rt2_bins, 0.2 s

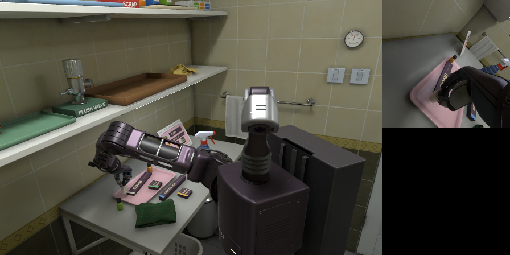R 328 -589 927, 0 0 -100, -70 -71 0, 15, tips 13 26 104, 19 54 105, 5 54 105, -8 34 51, -17 33 46. Base. Camera 368 444 1564, -32 -87 -37, -93 36 -4

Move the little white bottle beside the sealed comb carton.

0 109 148 128 128 128 163 254 128 128 128 128 128 128 128 128 128 128 128 127 128 128 128 128 128 128
